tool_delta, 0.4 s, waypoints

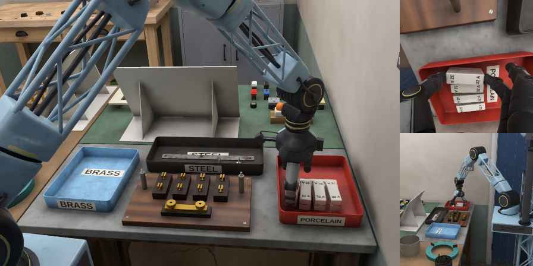R 209 654 831, 0 100 0, 31 0 95, 77, tips 0 -54 176, 30 94 176, 0 46 178, -30 94 176. Camera 686, -3 50 87, 100 6 0

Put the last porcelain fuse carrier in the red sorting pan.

R501500509500500500485t500537492i500500500m500447481r500500500
